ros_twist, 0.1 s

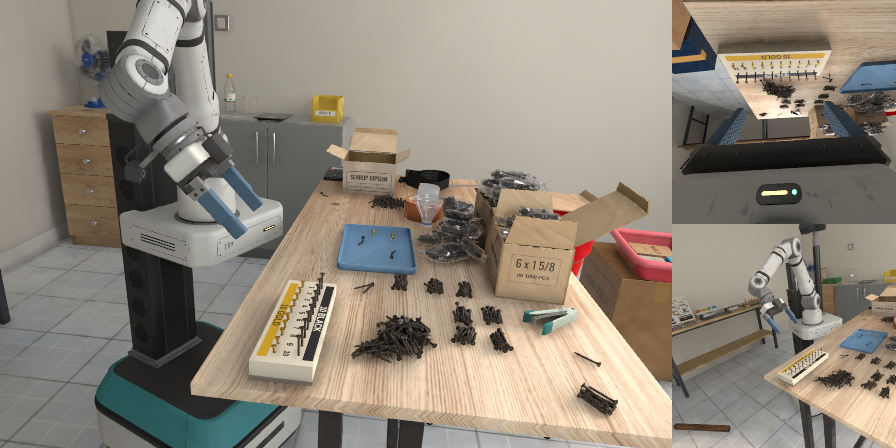R 510 -360 186, 56 33 -76, -49 87 1, 110. Base. Camera 969 -876 412, -48 81 -33, 85 52 4

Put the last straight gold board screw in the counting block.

finished: true
